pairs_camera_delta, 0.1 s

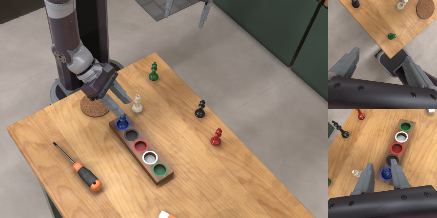R -117 -9 1198, 58 66 47, -39 73 -56, 36. L 61 -270 1259, -24 76 61, -96 -29 -1, 94. Camera 1084, 7 -58 -81

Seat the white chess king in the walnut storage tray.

R: position x=+3 y=-30 z=-4 rotation rx=-0.1 ry=+0.0 rz=-0.3 | L: position x=+0 y=+0 z=+0 rotation rx=-0.1 ry=+0.0 rz=+0.0
